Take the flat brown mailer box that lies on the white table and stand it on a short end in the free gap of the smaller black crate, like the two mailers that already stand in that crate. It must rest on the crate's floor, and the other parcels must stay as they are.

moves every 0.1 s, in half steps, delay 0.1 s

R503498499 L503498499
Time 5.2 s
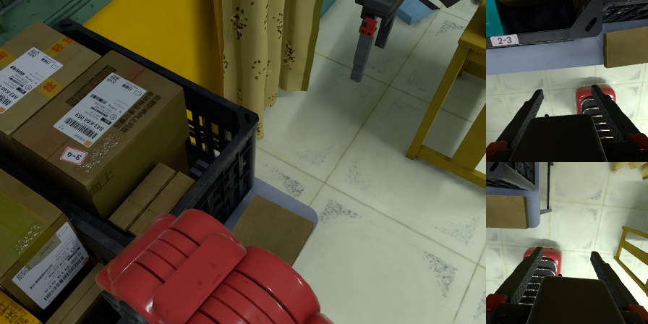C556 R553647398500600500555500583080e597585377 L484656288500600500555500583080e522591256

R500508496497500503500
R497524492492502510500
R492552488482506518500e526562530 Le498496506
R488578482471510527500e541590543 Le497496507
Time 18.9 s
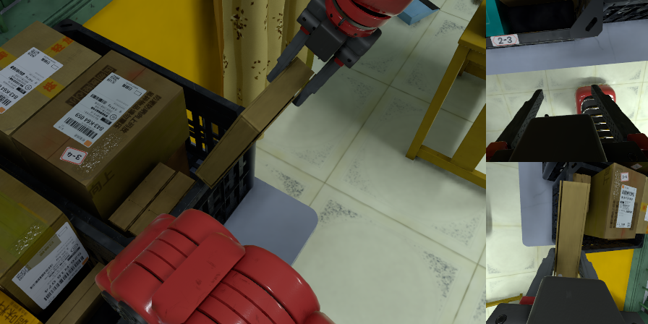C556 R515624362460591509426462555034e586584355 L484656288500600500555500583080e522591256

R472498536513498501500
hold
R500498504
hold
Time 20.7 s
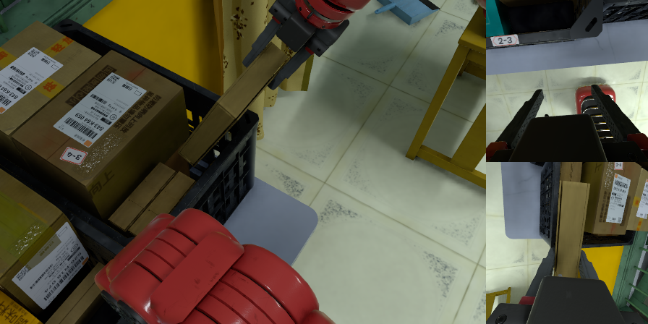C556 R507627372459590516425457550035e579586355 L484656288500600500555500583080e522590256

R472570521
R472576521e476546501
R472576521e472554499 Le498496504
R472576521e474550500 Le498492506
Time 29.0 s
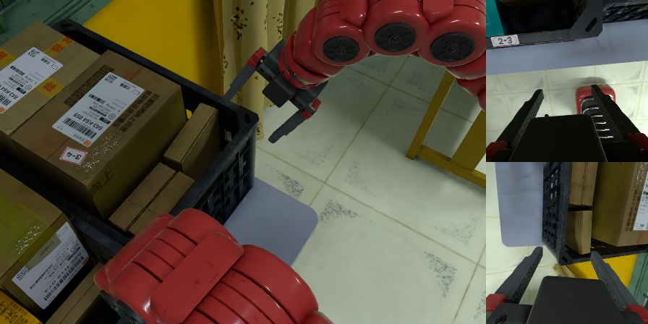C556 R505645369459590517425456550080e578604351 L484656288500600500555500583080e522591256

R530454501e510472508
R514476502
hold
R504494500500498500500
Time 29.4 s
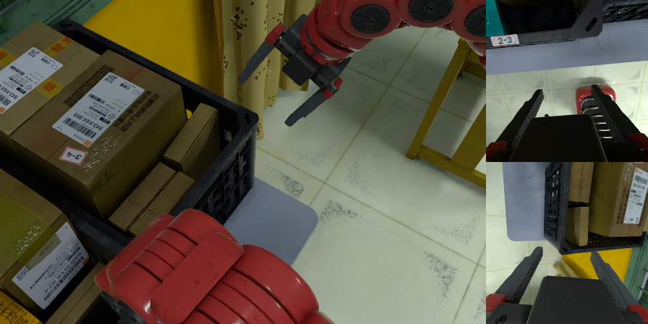C556 R510638369459590517425456550080e582598352 L484656288500600500555500583080e522590256

hold
hold
hold
hold
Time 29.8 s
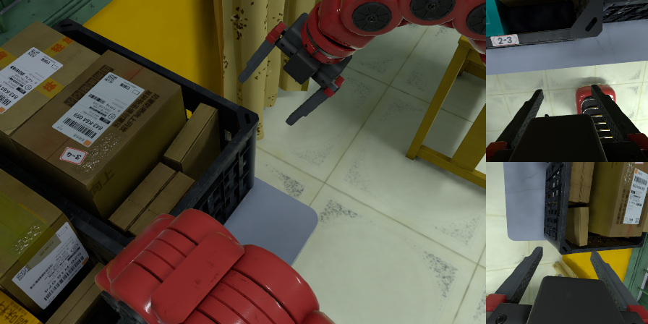C556 R510637369459590517425456550080e582598352 L484656288500600500555500583080e522590256

hold
hold
R503498499
hold
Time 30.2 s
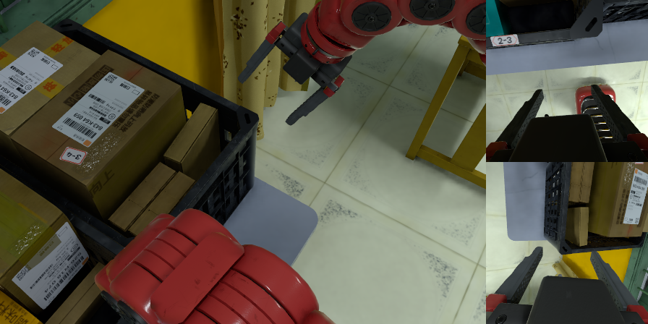C556 R510637369459590517425456550080e582598352 L484656288500600500555500583080e522590256

hold
hold
hold
hold
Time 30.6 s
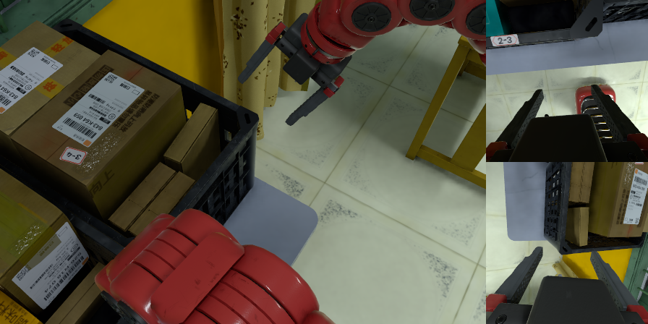C556 R510637369459590517425456550080e582598352 L484656288500600500555500583080e522590256

done
